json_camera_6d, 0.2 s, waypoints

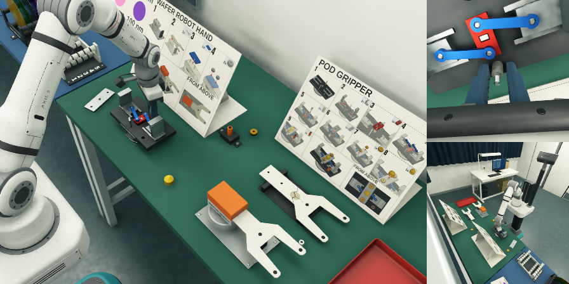R -196 -104 1504, -1 66 75, -43 -68 59, 21. Base. Camera 1142, 0 -65 -76
{"arm": {"position": [-0.196, -0.104, 1.504], "rotation": [-0.901, 0.322, -0.290, -0.433, -0.681, 0.591], "gripper": 0.021}, "base": [0.000, 0.000, 0.000]}

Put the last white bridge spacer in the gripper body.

{"arm": {"position": [-0.196, -0.123, 1.482], "rotation": [-0.901, 0.322, -0.289, -0.433, -0.681, 0.591], "gripper": 0.021}, "base": [0.000, 0.000, 0.000]}
